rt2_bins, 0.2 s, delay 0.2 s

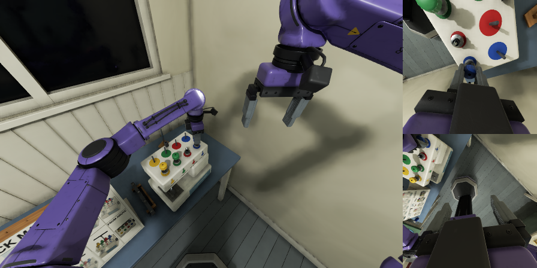R 388 -170 1268, 0 0 -100, 0 -100 0, 94. L 588 8 1006, 0 0 -100, 98 22 0, 27. Base. Camera 132 -3 1465, 73 -2 -68, -3 -100 0

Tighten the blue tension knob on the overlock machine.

0 128 128 128 128 128 128 0 128 128 128 128 128 128 145 128 128 128
